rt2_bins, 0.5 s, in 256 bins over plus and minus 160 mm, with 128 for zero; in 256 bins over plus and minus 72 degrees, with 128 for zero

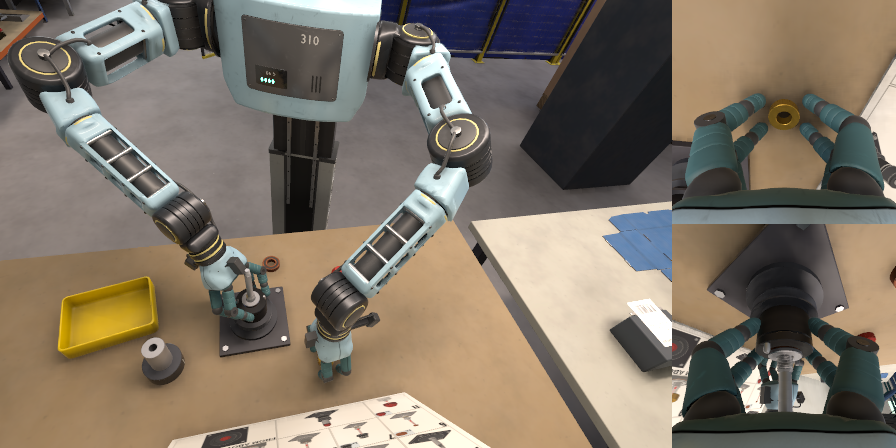R 483 -1 926, 13 49 -86, -97 26 0, 45, tips 19 -30 130, 19 31 131, -19 30 131, -19 -30 131. L 542 167 866, 0 0 -100, 89 46 0, 37, tips 19 27 131, 19 -27 131, -19 -27 131, -19 27 131. Base. Camera 814 144 1544, -69 0 -73, -12 99 11

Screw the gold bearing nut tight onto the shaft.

0 128 128 127 128 128 128 99 129 102 133 127 162 137 127 163 138 127 93 137 128 128 128 128 128 128 254 128 117 126 128 141 125 128 141 125 128 115 125 128 128 128
